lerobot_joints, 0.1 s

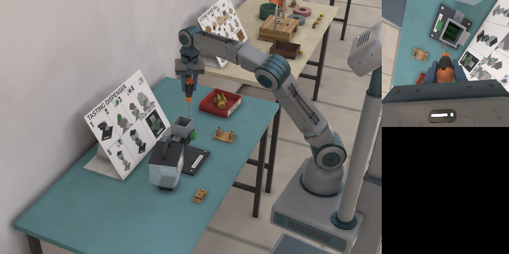R joints -31 33 -44 66 21 87 44, 625 52 1078, 3 -1 -100, 79 61 2, 32. Torso joints 418. Base. Camera -285 1510 2092, 43 -70 -57, -85 -53 0
{"j1.pos": -30.7, "j2.pos": 32.6, "j3.pos": -43.7, "j4.pos": 66.4, "j5.pos": 21.4, "j6.pos": 87.0, "j7.pos": 43.6, "grip.pos": 29, "t1.pos": 418.1, "forward.pos": 0.0, "left.pos": 0.0, "turn_left.pos": 0.0}

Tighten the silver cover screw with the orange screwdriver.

{"j1.pos": -28.4, "j2.pos": 30.7, "j3.pos": -39.1, "j4.pos": 67.7, "j5.pos": 19.3, "j6.pos": 85.2, "j7.pos": 15.3, "grip.pos": 21, "t1.pos": 417.5, "forward.pos": 0.0, "left.pos": 0.0, "turn_left.pos": 0.0}
